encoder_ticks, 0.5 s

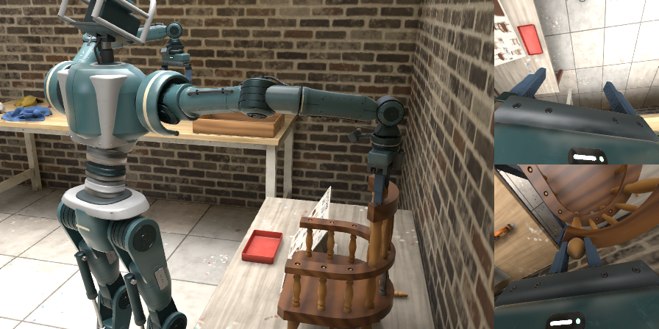R joints 35 104 -59 40 -65 85 -154, 152 -807 529, 0 0 -100, 100 5 0, 29. L joints 118 32 -101 82 113 -97 49, 500 165 667, 0 0 -100, 0 100 0, 110. Torso joints 489. Base. Camera -906 -1137 965, 78 53 -32, 56 -83 0
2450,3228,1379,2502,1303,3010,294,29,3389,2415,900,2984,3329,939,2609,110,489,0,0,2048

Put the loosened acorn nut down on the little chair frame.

2502,3291,1355,2622,1293,3017,363,0,3389,2415,900,2984,3329,939,2609,110,489,0,0,2048
